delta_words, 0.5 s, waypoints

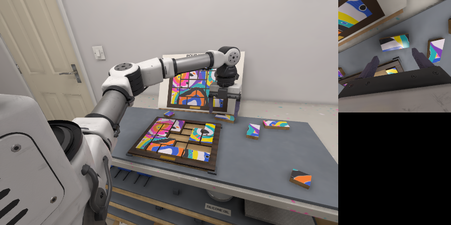R 198 327 579, -1 100 -2, 86 0 -51, 91. Base. Camera 389, -4 47 88, 100 9 0

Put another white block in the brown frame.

R right 17 down 10 away 17 cw 3 B500500500
